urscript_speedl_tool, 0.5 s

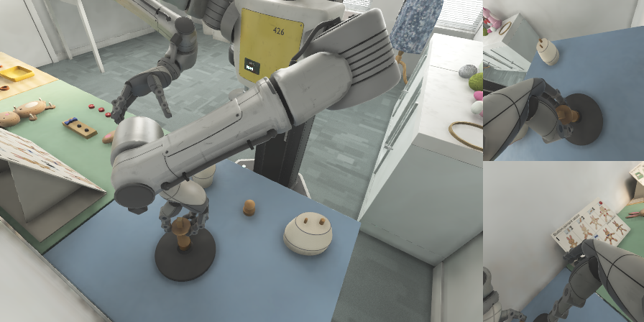R -228 350 529, 15 43 -89, -99 7 -14, 104, tips 9 -10 133, 25 112 135, 7 113 135, -11 113 131. L -113 492 300, -32 94 -7, -91 -33 -23, 27, tips 15 -29 134, 26 -72 135, 6 -72 135, -11 -67 131. Base. Camera 602, 4 68 73, 100 -5 0

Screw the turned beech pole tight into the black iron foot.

speedl(in_tool([0.000, 0.000, 0.000, 0.00, 0.00, 0.00]), a=5) # right
rq_move(0) # right
set_thumb([0.000, 0.000, 0.000]) # right
set_index([0.000, 0.000, 0.000]) # right
set_middle([0.000, 0.000, 0.000]) # right
set_ring([0.000, 0.000, 0.000]) # right
speedl(in_tool([-0.005, -0.003, -0.001, 0.00, -0.69, 2.04]), a=5) # left
rq_move(226) # left
set_thumb([0.000, 0.000, 0.000]) # left
set_index([0.000, 0.000, 0.000]) # left
set_middle([0.000, 0.000, 0.000]) # left
set_ring([0.000, 0.000, 0.000]) # left
set_base([0.000, 0.000, 0.000])
